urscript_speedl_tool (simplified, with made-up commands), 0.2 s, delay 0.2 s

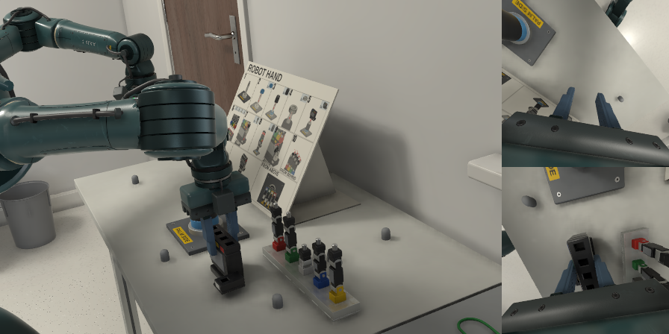R -101 503 953, 1 100 1, 90 -1 43, 31. L -270 414 1317, 0 100 0, -82 0 58, 40. Base. Camera 567, -4 36 93, 99 10 0

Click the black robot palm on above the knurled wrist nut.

right: speedl(in_tool([0.002, 0.001, -0.025, 0.00, 0.00, 0.00]), a=5)
right: rq_move(212)
left: speedl(in_tool([0.000, 0.000, 0.000, 0.00, 0.00, 0.00]), a=5)
left: rq_move(163)
set_base([0.000, 0.000, 0.00])
